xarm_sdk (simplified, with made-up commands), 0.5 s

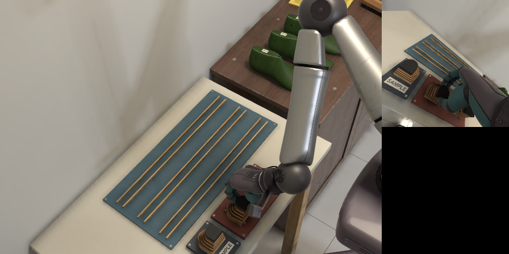R 381 159 76, 2 0 -100, 100 0 2, 30, tips 15 24 124, 24 68 126, 6 69 125, -9 40 63, -21 39 57. Base. Camera 29 710 1211, 42 -46 -78, -79 -61 -6
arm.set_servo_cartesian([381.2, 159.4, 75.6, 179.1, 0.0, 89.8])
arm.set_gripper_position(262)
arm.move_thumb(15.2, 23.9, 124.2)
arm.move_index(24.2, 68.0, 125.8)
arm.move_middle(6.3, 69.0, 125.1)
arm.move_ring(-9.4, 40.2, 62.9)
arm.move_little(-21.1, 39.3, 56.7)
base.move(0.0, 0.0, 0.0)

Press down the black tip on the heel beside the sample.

arm.set_servo_cartesian([381.4, 159.1, 80.8, 179.1, 0.0, 89.9])
arm.set_gripper_position(128)
arm.move_thumb(16.0, 31.2, 123.0)
arm.move_index(23.1, 62.7, 124.7)
arm.move_middle(6.3, 64.9, 124.0)
arm.move_ring(-10.0, 40.7, 57.8)
arm.move_little(-20.5, 40.3, 52.9)
